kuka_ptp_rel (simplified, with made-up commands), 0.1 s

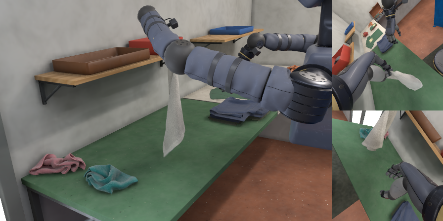R joints 107 80 -97 127 86 -61 20, 450 -269 283, 0 0 -100, 87 50 0, 52, tips 15 13 125, 21 81 126, 4 80 125, -12 81 122, -27 83 110. L joints 104 7 -78 47 122 -88 -53, 589 -33 416, 0 -1 -100, 16 99 -1, 0, tips 14 -43 124, 22 -51 126, 8 -52 126, -13 -47 122, -28 -49 109. Torso joints 726. Base. Camera -52 992 647, 53 -79 -32, -84 -54 -5

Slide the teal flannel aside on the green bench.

R: GRIP(52.1)
L: PTP_REL {A1 0.63, A2 -1.62, A3 0.43, A4 -3.30, A5 0.24, A6 -2.36, A7 -2.78}
